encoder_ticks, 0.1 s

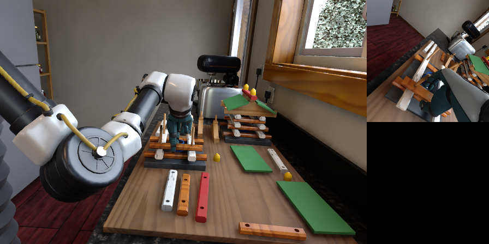R joints 10 40 106 50 -74 -12, 480 -367 80, 3 0 -100, 92 39 2, 34, tips 15 22 124, 23 70 125, 6 71 125, -10 42 60, -21 39 56. Torso joints 460. Base. Camera -171 -662 366, 89 36 -28, 40 -92 6
2158,2498,3253,2614,1205,1908,34,15,22,124,23,70,125,6,71,125,-10,42,60,-21,39,56,460,0,0,2048

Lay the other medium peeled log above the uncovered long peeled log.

2160,2503,3257,2618,1202,1912,33,15,23,124,23,71,125,6,72,125,-10,40,64,-21,39,59,460,0,0,2048
